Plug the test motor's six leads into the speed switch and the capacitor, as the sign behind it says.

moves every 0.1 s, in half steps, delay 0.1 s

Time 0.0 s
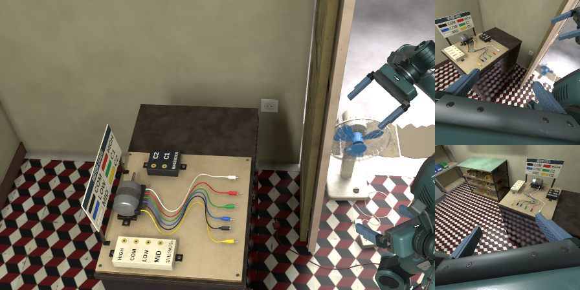C549 R580761504425550458447491584110e628786581 L574758418456553573589511545110e578788336

hold
R500500498500498500500
R501498488500492500500
R506494470498482498500e492490497
R510488453496472498500e488486497
R516482435494460497500e483482494
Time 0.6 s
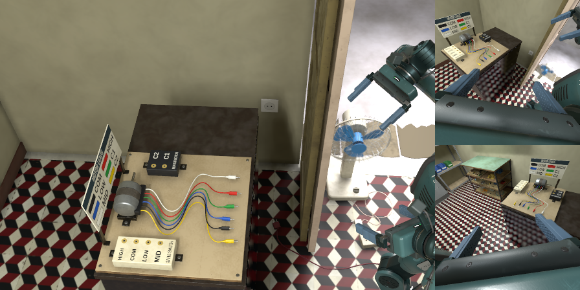C549 R580761501428551453442492581110e627785580 L574758418456553573589511545110e578788336

R524474420490448497500e477480491
R531460409486442498500e473472491
R538446404478438499500e471464486
R540430404470438498500e470460484 Le500500500
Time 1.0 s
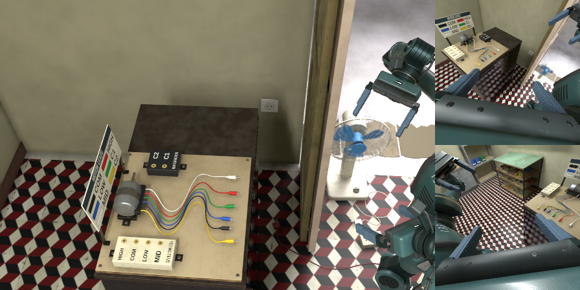C549 R585755486449548429418498557110e622780578 L574758418456553573588511545110e578788336

R536412408462442497500e468454480
R525394414454450498500e466454478
R505380424446460497500e471446474
R478372437442474495500e473444473
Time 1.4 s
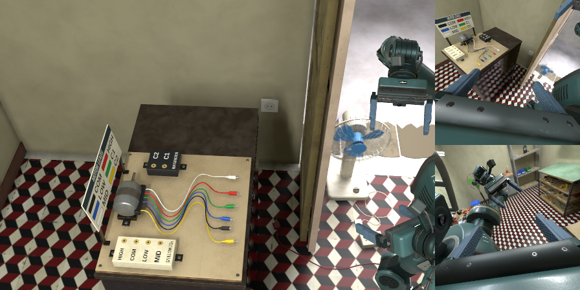C549 R592738466484526405402508518110e615771574 L574758418456553573589511545110e578788336

R446370449442492493500e474442469
R414378459445510491500e478440467
R385394472449526490500e484438466
R363414485455540490500e488440466
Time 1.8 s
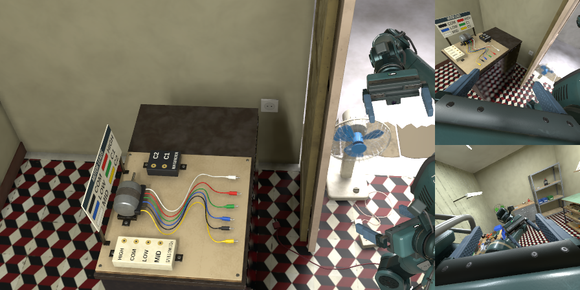C549 R583712455494488401401516504110e610758568 L574758418456553573588511545110e578788336

R349434500465550490500e492442465
R345456515475558489500
R349474530483560488500e502446468
R364488540491560489500e502452470
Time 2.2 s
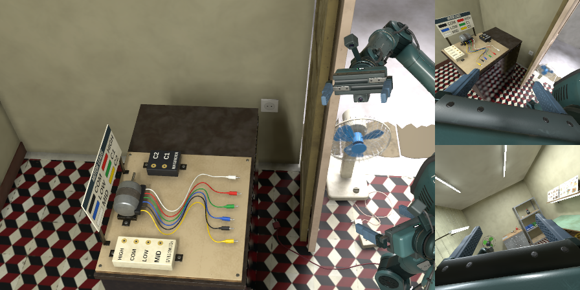C549 R553697454462465414408527529110e608746560 L574758418456553573588511545110e578788336

R382500546497556490500e503458472
R401508548501550490500e505464476
R424508545503542492500e505470478
R447506538503532492500e504478484
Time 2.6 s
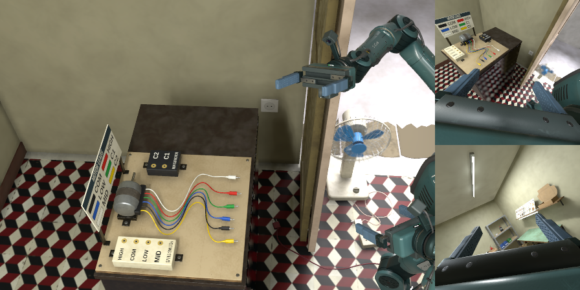C549 R528696463430466437428535560110e608737554 L574758418456553573589511545110e578788336

R467506524503522494500e503486488
R484502512e503492494
Re502496498
hold
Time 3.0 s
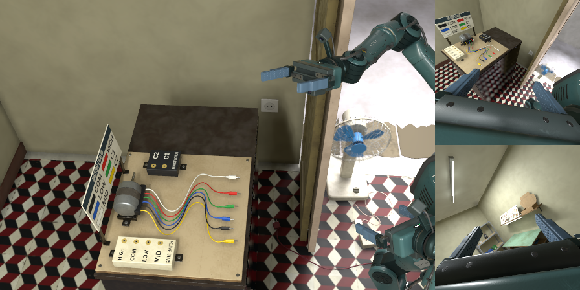C549 R520697468419470449441537572110e609734552 L574758418456553573589511545110e578788336

hold
hold
B503501502
B511503508
B524507516
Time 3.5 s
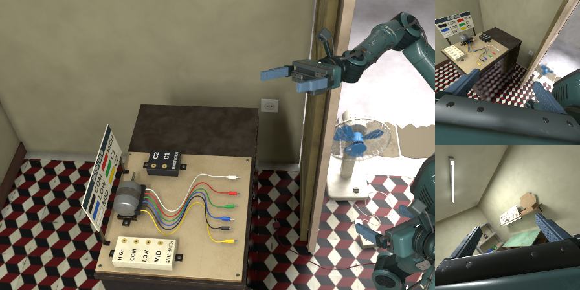C549 R520697468420470449441537572110e609734552 L574758418456553573588511545110e578788336

B537511524
B548515531
B555518536
B560520540
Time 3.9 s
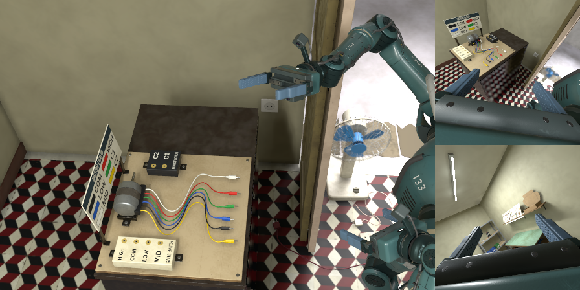C549 R505697461423470444436537568110e588734550 L562758414452553570585511551110e571788333

B563521542
B562520541
B559519539
B552517535
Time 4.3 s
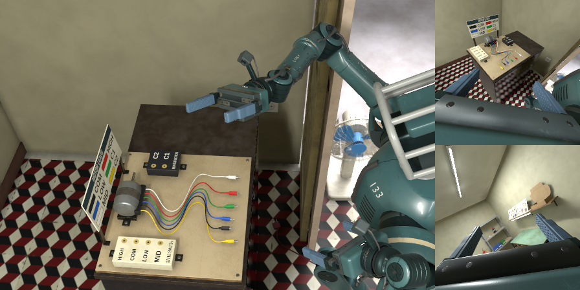C549 R477697444430470435429537560110e550734543 L540758405444553563579511561110e559788325

B544514529
B532510522
B520506514
hold
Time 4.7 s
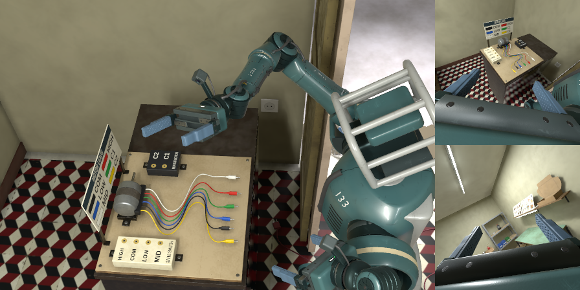C549 R458697430436470429424537553110e523734535 L524758396439553558573511567110e550788318

hold
hold
hold
hold
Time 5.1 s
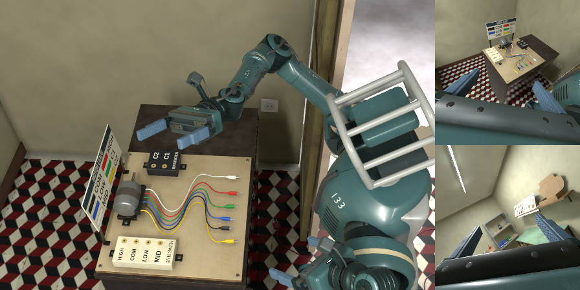C549 R458697428437470428423537552110e520734534 L524758395438553558573511568110e550788318

hold
hold
hold
R498502502
R489510505500504496500
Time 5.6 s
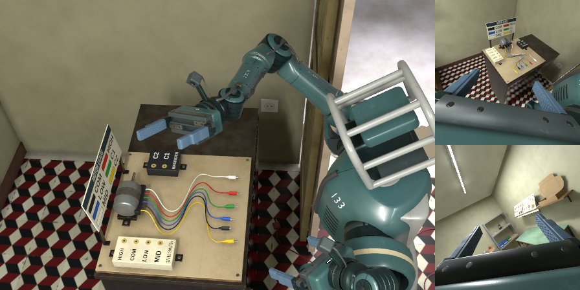C549 R458697428437470428423537553110e520734534 L524758395438553558573511568110e550788318

R474522513501508490500
R459536521500512484500e498504502
R442556533501518478500e494510503
R428578544504524470500e493512505
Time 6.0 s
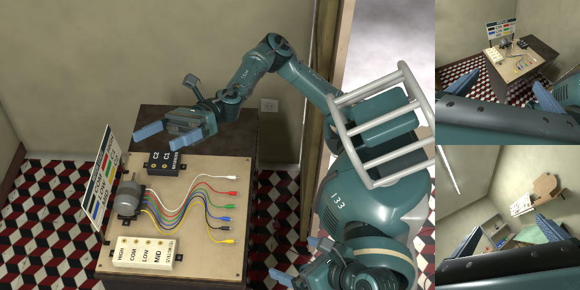C549 R453701431432475432428541556110e520734534 L524758395438553558573511568110e550788318

R420596557506528465500e495510505
R417618566507532457500e497510506
R422638577510534451500e497510506
R431656588515536445500e497512508
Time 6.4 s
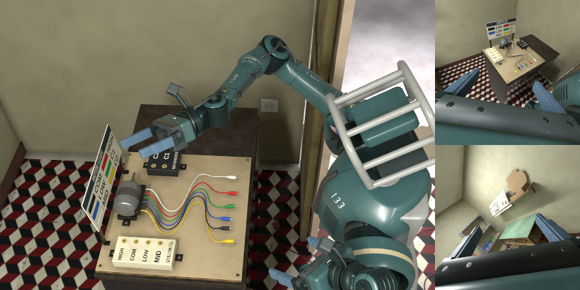C549 R437721441416496446452554569110e519737535 L524758395438553558573511568110e550788318

R446672598517536440500e495512507
R467686605520536434500e495514509
R493692608521532430500e495514509
R519690609521528426500e497514510
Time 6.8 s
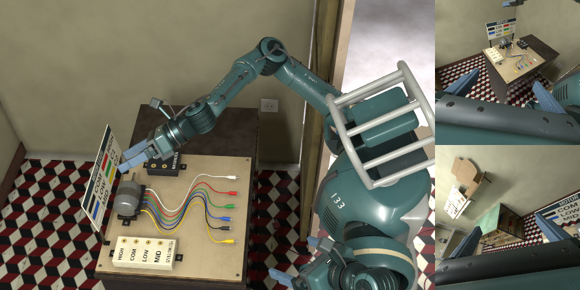C549 R425756461413538470496556583110e518739537 L524758395438553558573511568110e550788318

R545684608526524423500e497516510
R573676608530514419500e495522511
R598662603531500415500e492526513
R618638591527488413500e494528515
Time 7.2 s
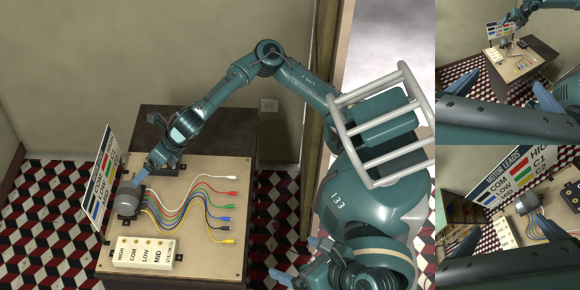C549 R433795483443582493534531589110e517743539 L524758395438553558573511568110e550788318

R628612572517480413500e494526513
R626582556506476418500e495526511
R618556543497476425500e495524509
R605536529492478435500e497520508
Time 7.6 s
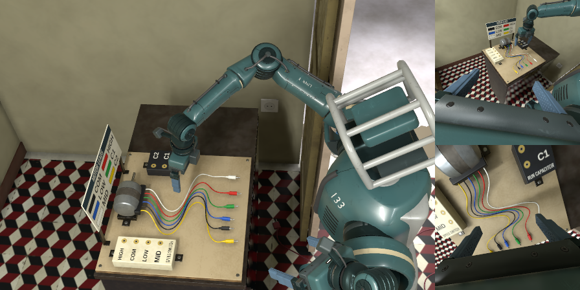C549 R458819499500600502530498595110e516749543 L524758395438553558573511568110e550788318

R588520521488480446500e497518508
R571510515487484456500e499512506
R551504508488488466500e498512504
R534500504491492479500e498508502
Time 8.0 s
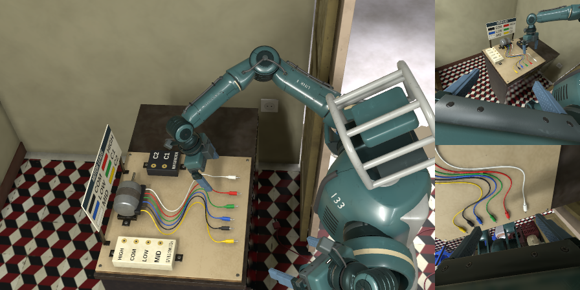C549 R477825504539592497514497599110e516752545 L524758395438553558573511568110e550788318

R516498502495496489500
hold
R500500500
hold
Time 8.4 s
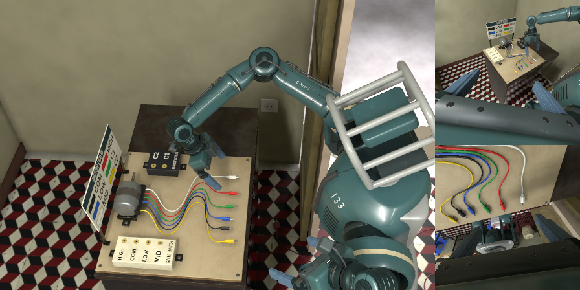C549 R482825504548587495510500600110e516753545 L524758395438553558573511568110e550788318

hold
R509524493500500500460e497524510
R518550486500500500460
R524568487498500500460
R520566486498500500460
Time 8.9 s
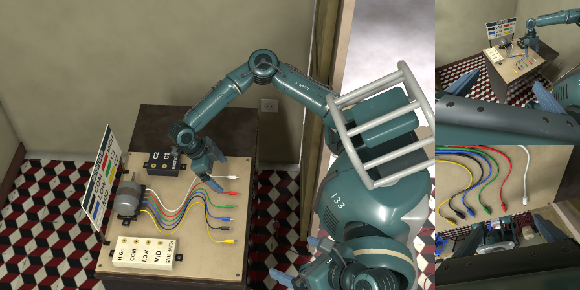C549 R484830503548587495510500599099e515757546 L524758395438553558573511568110e550788318

R515548490500500500460e497534508
R507526495500500500460e499528508
R502510500500500502460
R500504500500500502460
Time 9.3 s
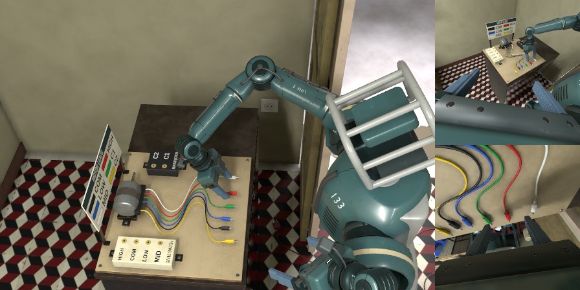C549 R487840501549587495510500599063e514764548 L523758395438553558573511568110e550788318

R500500498500500500467
hold
hold
hold
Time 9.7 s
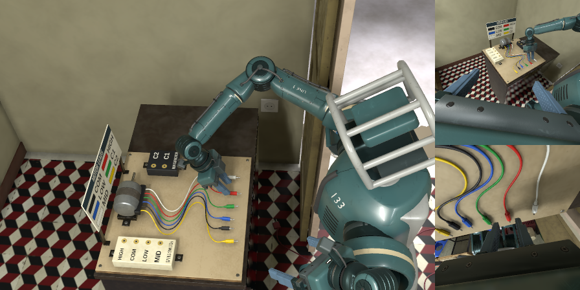C549 R487840501548587495510500599027e514765548 L524758395438553558573511568110e550788318

R508520503
R514538504
R516542504
R512532501
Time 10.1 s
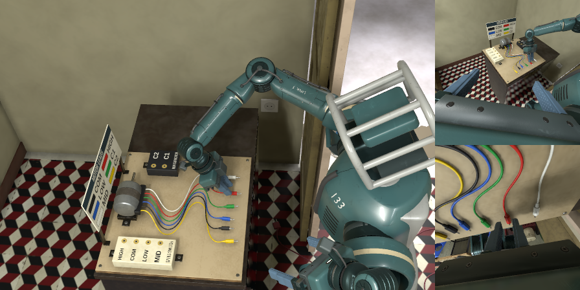C549 R488844501548587495510500599021e514766549 L524758395438553558573511568110e550788318

R508520499
hold
hold
R502506500500500500479
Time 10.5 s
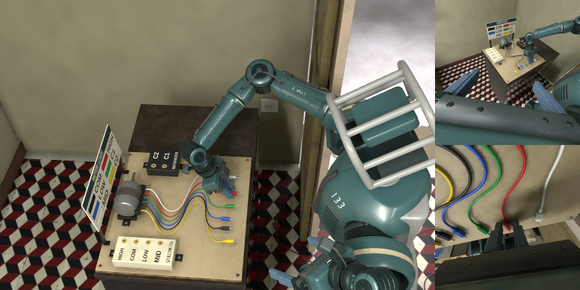C549 R490848502548588495510500599021e514768549 L524758395438553558573511568110e550788318

hold
hold
hold
hold
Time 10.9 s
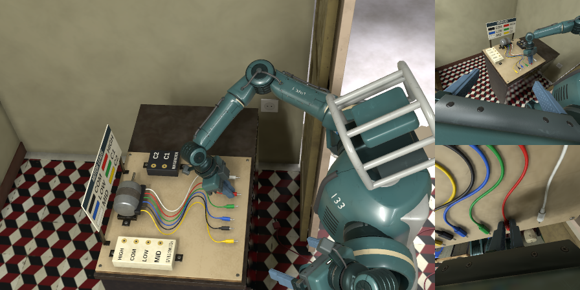C549 R490848501548588494510501599010e514769549 L524758395438553558573511568110e550788318

hold
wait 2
R496482501503498510500
R488460497501496524500e518456514
R477442487500496534500
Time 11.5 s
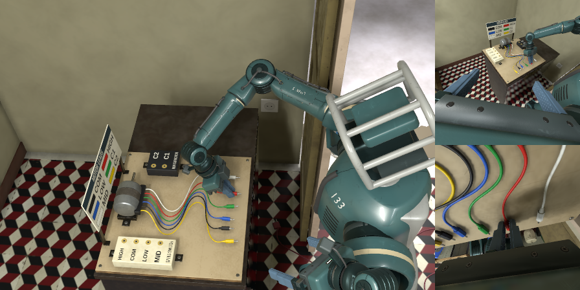C549 R489847501546589495510500600010e515768550 L523758395438553558573511568110e550788318

R468444478499496538500
R457448471499496538500
R450454466499496540500
R445458459499494540500
